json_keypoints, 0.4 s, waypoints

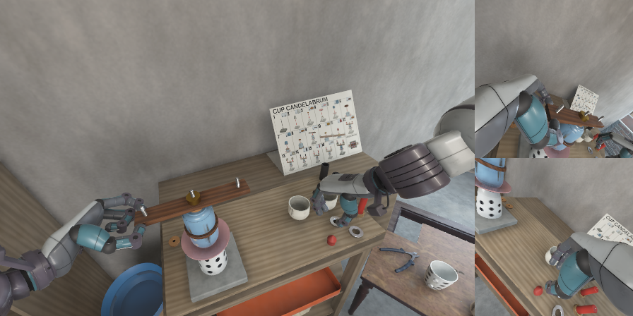R 568 -259 142, -1 0 -100, 100 0 -1, 38, tips 22 30 153, 33 88 155, 9 87 154. L 749 165 290, -25 -89 -37, -96 27 0, 19, tips 24 -31 133, 25 -85 135, 9 -56 78. Camera 374 142 652, 69 -41 -59, -57 -82 -10
{"right": {"points": [569.0, -258.9, 262.0, 539.5, -258.8, 142.2, 597.0, -258.7, 141.9], "thumb": [21.6, 29.6, 153.1], "index": [33.5, 88.2, 154.5], "middle": [9.0, 86.8, 154.2]}, "left": {"points": [779.0, 272.2, 335.4, 730.1, 170.3, 290.4, 768.0, 159.7, 290.6], "thumb": [23.9, -30.6, 133.1], "index": [25.3, -85.1, 135.4], "middle": [8.5, -55.7, 78.3]}}

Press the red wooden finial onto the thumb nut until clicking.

{"right": {"points": [552.1, -279.0, 224.0, 522.5, -280.5, 104.2, 580.6, -277.7, 103.9], "thumb": [21.6, 28.6, 153.1], "index": [33.4, 87.1, 154.5], "middle": [9.0, 87.8, 154.2]}, "left": {"points": [780.8, 271.9, 335.4, 737.8, 168.7, 290.1, 760.9, 161.8, 290.3], "thumb": [23.8, -39.3, 129.3], "index": [27.6, -73.5, 130.9], "middle": [8.5, -55.7, 78.2]}}
